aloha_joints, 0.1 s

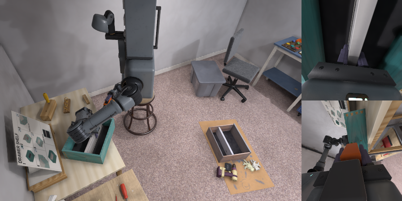R joints 30 52 -118 85 58 39 143, 290 -157 971, 41 91 1, 1 1 -100, 46. L joints 73 37 -115 109 -60 -25 60, 341 181 947, 0 1 -100, 99 -15 0, 24. Torso joints 787. Base. Camera -13 1000 2222, -5 -69 -72, -100 2 5
[1.268, 0.651, -2.015, 1.905, -1.043, -0.431, 1.042, 0.26, 0.521, 0.903, -2.056, 1.482, 1.007, 0.688, 2.503, 0.49, 0.787, 0.000, 0.000, 0.000]

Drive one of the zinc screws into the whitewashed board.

[1.268, 0.647, -2.014, 1.906, -1.042, -0.431, 1.044, 0.00, 0.529, 0.899, -2.062, 1.482, 1.009, 0.681, 2.507, 0.39, 0.787, 0.000, 0.000, 0.000]
